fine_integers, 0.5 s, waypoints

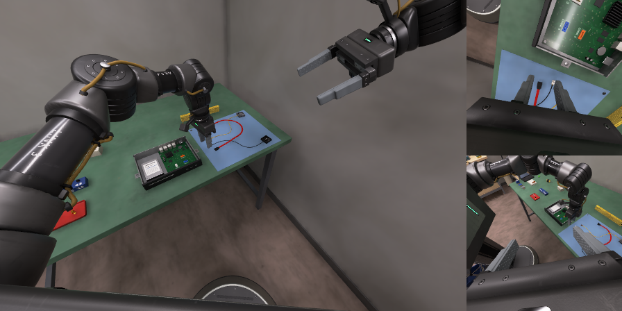R 507 -147 405, -9 83 -55, 99 15 7, 110. L 656 155 76, 2 -2 -100, 71 70 0, 41. Camera 129 5 569, 68 4 -73, 6 -100 0
50745,-14733,40540,-14621,-17578,-8649,11000,65619,15472,7571,12017,28761,-239,4099

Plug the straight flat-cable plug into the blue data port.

50790,-14756,40520,-14613,-17575,-8648,11000,69483,11144,2569,11801,28253,-515,3599
